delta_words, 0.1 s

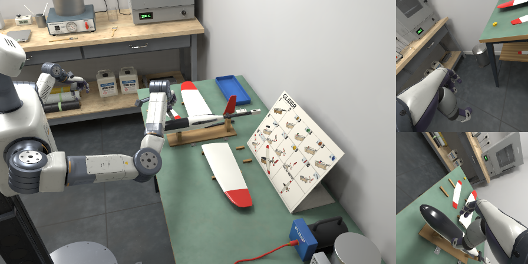R -127 837 1199, 33 94 9, -28 1 96, 64, tips 15 7 125, 23 86 125, 6 86 125, -10 40 66, -21 39 60. L -636 946 1525, 12 99 -6, -46 0 -89, 45, tips 15 -6 121, 15 -88 122, 6 -44 74, -10 -40 67, -21 -39 59. Base. Camera 1000, 0 62 78, 100 1 0

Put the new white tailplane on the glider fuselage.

R right 0 open 1t500500500i500500500m500500500r500500500l500500499 L right 0 tipaway 0 open 1t500500500m500501500r499500500l500501500 B500500498
